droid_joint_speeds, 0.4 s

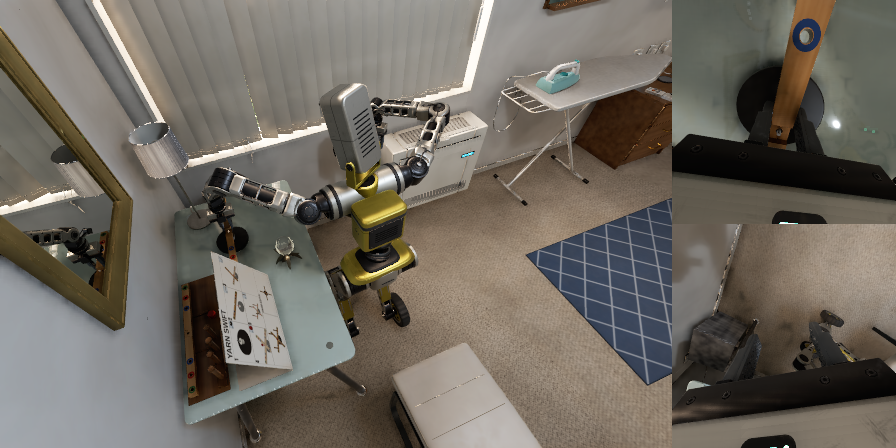R joints 115 54 -114 97 -76 84 -88, 459 -283 951, 0 0 -100, -79 -62 0, 64. L joints -47 131 -8 81 -36 44 158, 404 526 826, 0 1 -100, -8 -100 -1, 27. Torso joints 357. Base. Camera -714 399 1947, 61 -22 -76, -42 -90 -7

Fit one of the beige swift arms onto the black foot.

[0.00, 0.00, 0.00, 0.00, 0.00, 0.00, 0.00, 0.42, -0.05, 0.00, 0.02, -0.01, 0.00, -0.03, 0.00, 1.00, 0.000, 0.000, 0.000, 0.000]
